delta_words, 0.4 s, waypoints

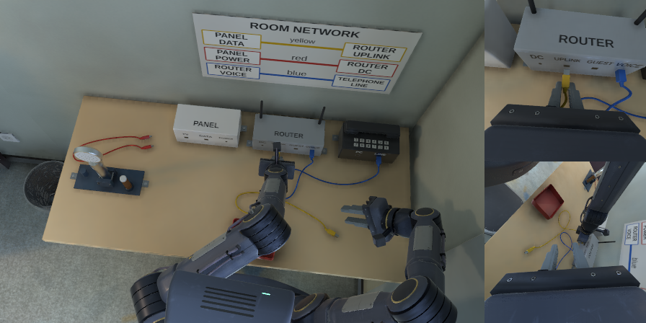R 277 1216 349, -67 67 32, -37 -68 64, 29. L 101 1423 600, 8 76 64, 99 0 -12, 14. Base. Camera 1471, -1 92 39, 100 1 0

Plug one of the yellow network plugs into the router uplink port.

R right 0 tipaway 0 L down 2 away 3 tipaway 0 close 14 B500500500
